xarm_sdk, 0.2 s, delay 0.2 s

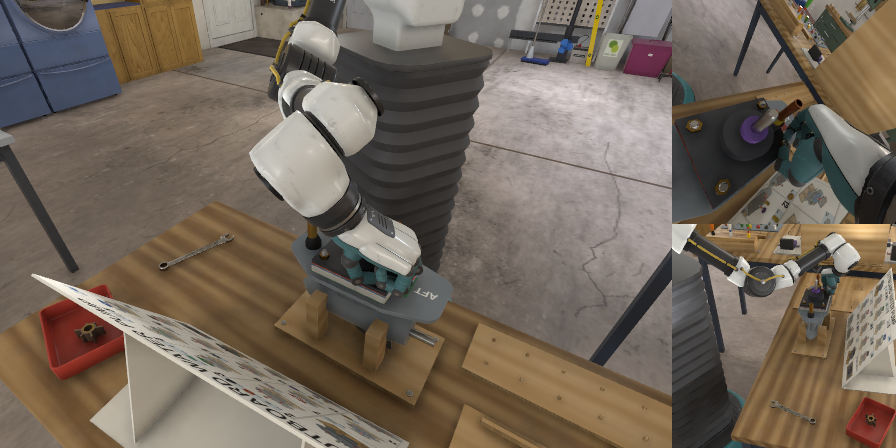R 503 -413 191, -1 -1 -100, 46 89 -1, 0, tips 17 36 105, 18 59 106, 6 43 70, -10 40 62, -21 39 56. Base. Camera 781 -631 562, -70 38 -61, 47 88 1
arm.set_servo_cartesian([502.6, -412.8, 191.0, -179.4, -0.2, 152.4])
arm.set_gripper_position(3)
arm.move_thumb(16.9, 35.9, 105.1)
arm.move_index(18.3, 59.4, 106.5)
arm.move_middle(6.4, 43.2, 70.3)
arm.move_ring(-9.8, 40.0, 62.4)
arm.move_little(-20.8, 39.2, 56.3)
base.move(0.0, 0.0, 0.0)

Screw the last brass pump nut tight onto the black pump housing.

arm.set_servo_cartesian([499.8, -411.8, 192.4, -180.0, -0.3, 128.9])
arm.set_gripper_position(11)
arm.move_thumb(17.1, 34.5, 105.6)
arm.move_index(18.3, 60.6, 105.8)
arm.move_middle(6.5, 43.3, 70.8)
arm.move_ring(-9.6, 39.9, 63.0)
arm.move_little(-20.3, 39.1, 56.4)
base.move(-0.1, 0.0, 0.0)
